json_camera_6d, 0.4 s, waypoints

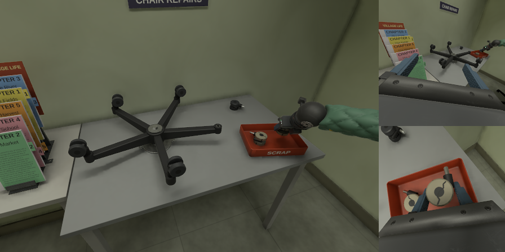R 427 11 842, 3 25 97, 100 2 -4, 57. L -560 87 324, 45 -48 75, 88 37 -29, 110. Base. Head -12 37. Camera 599, 0 -80 -61
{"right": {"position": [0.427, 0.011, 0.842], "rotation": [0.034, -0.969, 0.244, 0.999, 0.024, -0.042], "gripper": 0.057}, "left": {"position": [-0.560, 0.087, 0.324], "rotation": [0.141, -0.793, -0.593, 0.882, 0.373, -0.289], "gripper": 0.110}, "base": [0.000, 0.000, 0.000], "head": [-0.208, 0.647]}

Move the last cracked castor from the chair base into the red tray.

{"right": {"position": [0.427, 0.051, 0.872], "rotation": [0.040, -0.969, 0.245, 0.998, 0.029, -0.049], "gripper": 0.047}, "left": {"position": [-0.560, 0.087, 0.324], "rotation": [0.140, -0.792, -0.594, 0.882, 0.373, -0.289], "gripper": 0.110}, "base": [0.000, 0.000, 0.000], "head": [-0.208, 0.647]}
